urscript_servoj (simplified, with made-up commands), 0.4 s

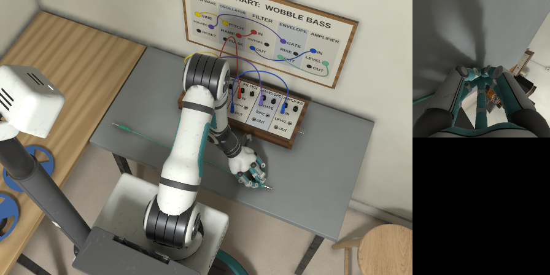R joints -8 55 119 -66 45 -151, 417 -115 819, -13 -67 -73, -70 -46 55, 6, tips 0 -12 146, 10 -4 146, 6 8 145, -6 9 146, -18 3 147. Torso joints 767. Base. Camera -238 -257 2347, 43 22 -88, 41 -91 -3
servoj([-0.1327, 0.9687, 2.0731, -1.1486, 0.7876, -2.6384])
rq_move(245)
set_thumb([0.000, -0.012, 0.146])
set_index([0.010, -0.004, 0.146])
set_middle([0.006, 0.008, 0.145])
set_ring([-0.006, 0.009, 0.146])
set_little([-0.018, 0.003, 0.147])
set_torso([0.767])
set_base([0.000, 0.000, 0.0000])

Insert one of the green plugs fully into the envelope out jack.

servoj([-0.1289, 0.9687, 2.0782, -1.1532, 0.7886, -2.6372])
rq_move(253)
set_thumb([0.000, 0.004, 0.136])
set_index([-0.012, 0.003, 0.130])
set_middle([-0.006, -0.009, 0.132])
set_ring([0.007, -0.009, 0.131])
set_little([0.012, 0.002, 0.130])
set_base([0.000, 0.000, -0.0003])
